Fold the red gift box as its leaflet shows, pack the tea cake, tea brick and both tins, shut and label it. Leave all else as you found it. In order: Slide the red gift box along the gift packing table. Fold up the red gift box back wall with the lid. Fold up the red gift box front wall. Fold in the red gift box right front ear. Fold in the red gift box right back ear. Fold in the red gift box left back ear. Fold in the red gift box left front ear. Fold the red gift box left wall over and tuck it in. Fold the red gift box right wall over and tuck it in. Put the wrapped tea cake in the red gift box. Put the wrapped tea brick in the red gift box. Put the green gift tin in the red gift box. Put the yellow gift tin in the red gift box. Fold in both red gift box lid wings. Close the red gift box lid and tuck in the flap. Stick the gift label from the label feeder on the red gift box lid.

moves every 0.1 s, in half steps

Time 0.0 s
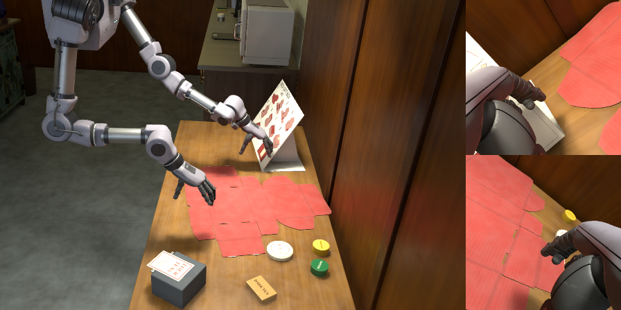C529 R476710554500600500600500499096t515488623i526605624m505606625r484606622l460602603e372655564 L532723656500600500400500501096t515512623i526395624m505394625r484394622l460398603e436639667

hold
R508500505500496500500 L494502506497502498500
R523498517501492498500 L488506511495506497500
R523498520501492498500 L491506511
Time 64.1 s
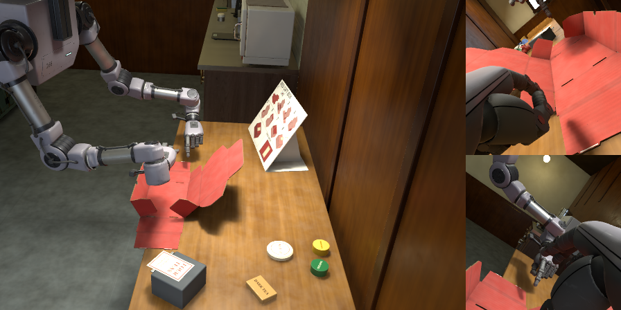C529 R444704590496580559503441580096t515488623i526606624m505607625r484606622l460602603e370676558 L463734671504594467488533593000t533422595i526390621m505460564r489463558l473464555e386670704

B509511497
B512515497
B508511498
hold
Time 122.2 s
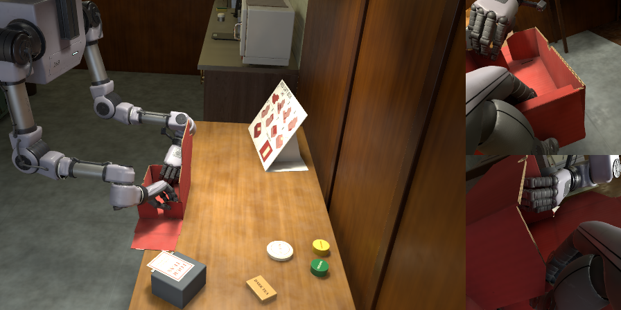C529 R453733572562577516516468593000t515538623i521550624m505552624r488556621l472549609e346682561 L440739628465593493500508600011t517465622i522439624m505438622r488437621l468435609e382679662

L487524501t499494498
L487524501t498506502i500498501m500498503r500498501l500499501
Lt499502501i500499500m500495503r500501501l500501501
Lt499496499i500502499m500497501r500502500l500502500
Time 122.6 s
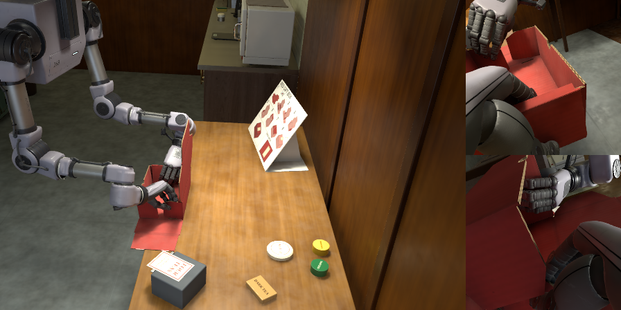C529 R453733572562577516516468593000t515538623i521550624m505552624r488556621l472549609e346682561 L440740627466594493500507600017t516468624i522437625m505435625r488436622l468435609e382679662

Rr500497499 Lt501489497i500505499m500500499
Lt500490497r500502499
Lt501489497i500504499m500502500
Lt501491497i500502499m500501500
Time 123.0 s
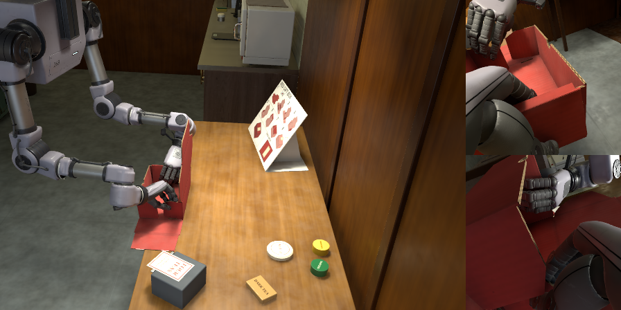C529 R453733572562577516516468593000t515538623i521550624m505552624r488555621l472549609e346682561 L440740627466594494501507600013t515466623i522440624m505435624r488438621l469438609e382679662

Lt501493498l500501500
Lt500494499m500500501
L485520505t500496499i500501500
L484516506499498516500t500499500i500501500m500500499l500499500
L482510505t500500499i500499500m500500499
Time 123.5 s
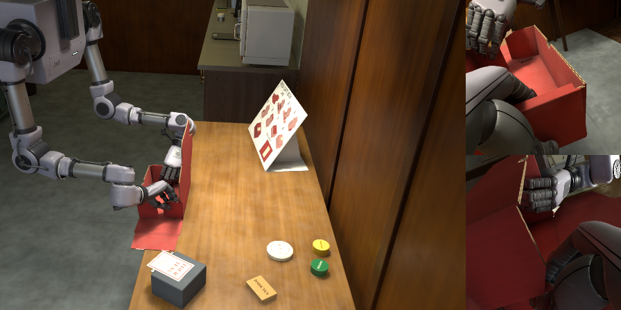C529 R453733572562577516516468593000t515538623i521550624m505552624r488555621l472549609e346682561 L440740627465594494501507600014t515467624i522440624m505436624r488439621l469438609e382679662

L484504506m500499500r500499500l500498500
L485496505t501501500i500499500m500498501r500498500l500498500
L488484504498498506500i500499500m500498500r500498500l500498500
L492472505495498497500t500504500i500497500m500496500r500496500l499496500
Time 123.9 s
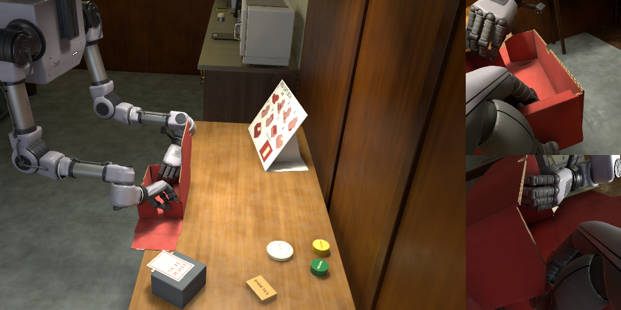C529 R453733572562577516516468593000t515538623i521550624m505552624r488556621l472549609e346682561 L438738628462592494500507600016t515468623i522438624m505434624r488436621l468436609e382680662

L497460505491498487500t500509500i501490500m500492500r499492500l498491500
L498452503490498482500t500513501i501485500m500488501r499490500l498488500
L500446504486496477500t500515501i501484501m500487501r499485499l497487500
L501440506481496474500t500513501i501489501m500489501r498483499l498490500
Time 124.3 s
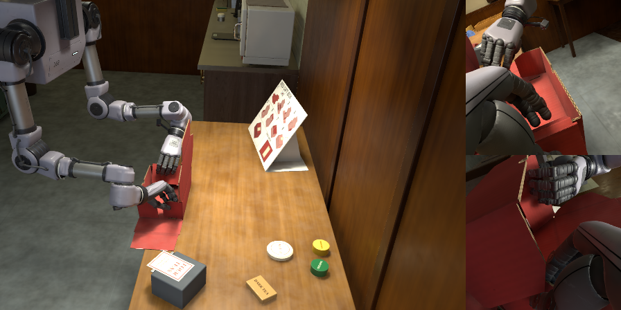C529 R453733572562577516516468593000t515538623i521550624m505552624r488556621l472549609e346682561 L439728628475596486500515599043t516480624i523423625m505422625r487424621l466423609e374681665

L502438508479494473500m500495500r499486499
L502446504480494475500m500499500r500498500
L500470500487498487500r500504501
Lr501506501
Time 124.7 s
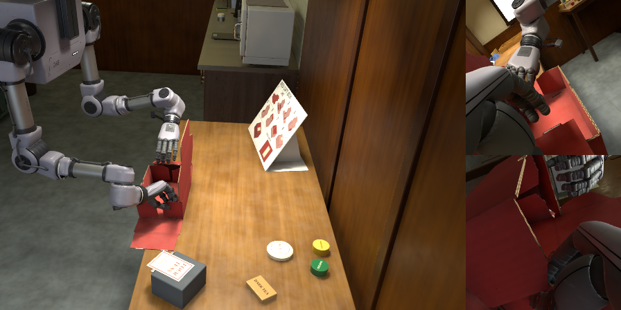C529 R452733572562577516516468593000t515538623i521550624m505552624r488556621l472549609e346682561 L439717628491596473500527596056t515489625i524418626m505417625r486414621l465418609e367682672

hold
hold
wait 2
L502502501
hold
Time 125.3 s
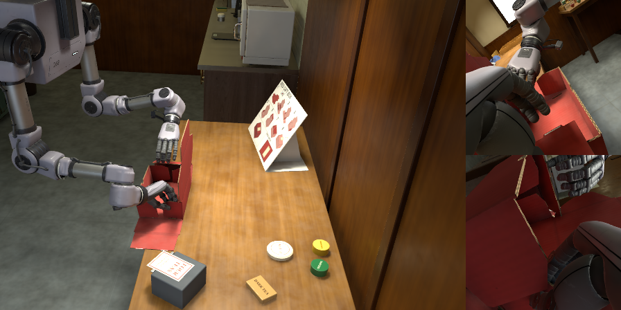C529 R452733572562577516516468593000t515538623i521550624m505552624r488556621l472549609e346682561 L440717628491596473500527596056t515489625i524418626m505417625r486417622l465418609e368682672

L501502503
L499502502
hold
hold
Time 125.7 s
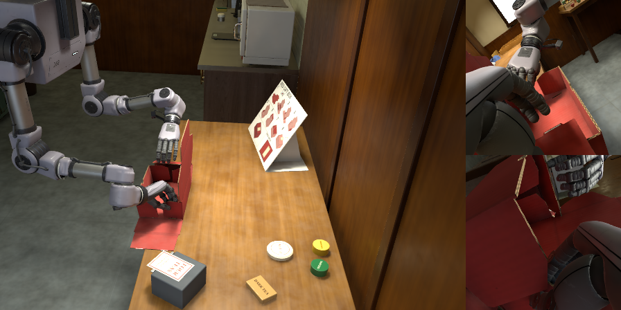C529 R452733572562577516516468593000t515538623i521550624m505552624r488556621l472549609e346682561 L440717629491596473500527596056t515489625i524418626m505417625r486417622l465418609e368682673

L499502509492496497500
L498504522482494495500
L497508538473494494500
L497508546467492493500
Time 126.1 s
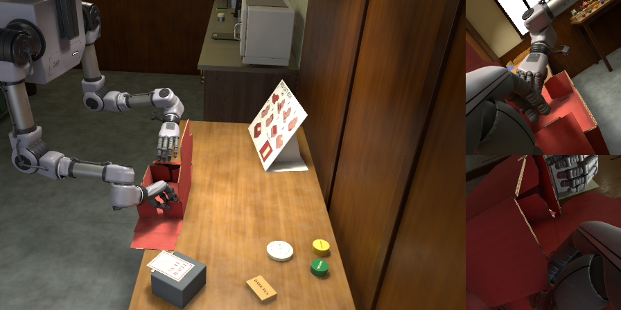C529 R453733572562577516516468593000t515538623i521550624m505552624r488556621l472549609e346682561 L440718633496591459498541591056t515489625i524418626m505417625r486417622l465418609e366681684

L495512542464492493500
L495516535461494494500
L496520526461496494500
L496522521463496495500
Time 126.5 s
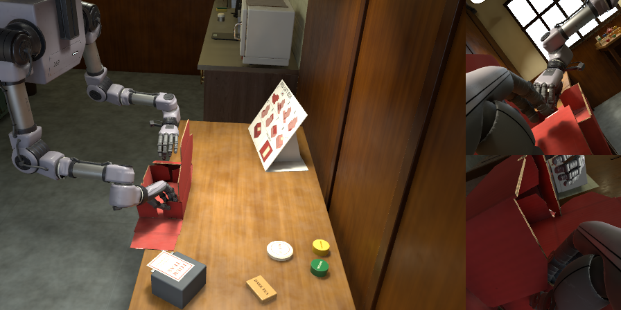C529 R452733572562577516516468593000t515538623i521550624m505552624r488556621l472549609e346682561 L439721639502577436497564576056t515489625i524418626m505417625r486417622l465418609e365677702

L495528511464496496500
L498530496471498498500
L499520480482500498500
L498506473
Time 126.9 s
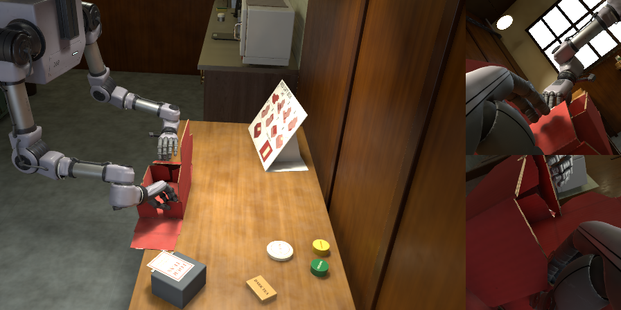C529 R452733572562577516516468593000t515538623i521549624m505552624r488556621l472549609e346682561 L439725637504564423497577564056t515489625i524418626m505417625r486417622l465418609e369677701

L497496467504500500500
L498490463513500501500
L497490460518500502500t499500500
L498494458522502502500
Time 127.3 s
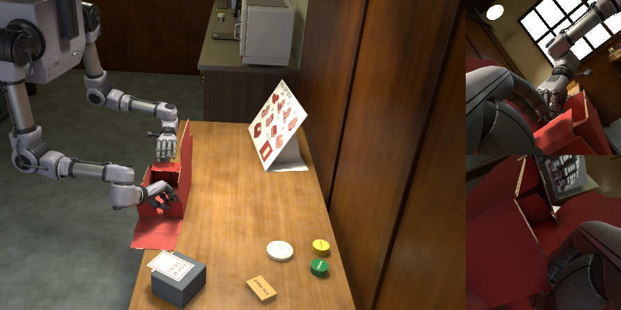C529 R453733572562577516516468593000t515538623i521550624m505552624r488556621l472549609e346682561 L438724630503571430497570571057t515490625i524418626m505417625r486418622l465418609e366679695

L499506464528504504500
L501516472532506506500t500498500
L501522479533508507500
L502524485537506509500t500497500
